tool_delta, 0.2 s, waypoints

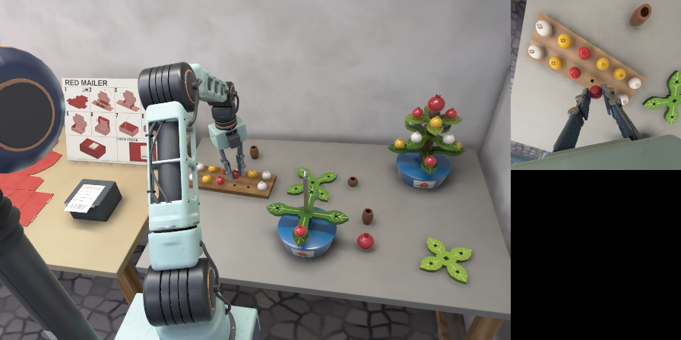R -145 809 958, 1 100 1, 88 -1 47, 27. Base. Camera 890, -6 64 76, 99 10 0

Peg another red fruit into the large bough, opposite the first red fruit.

R463521475500500500493 B500500500
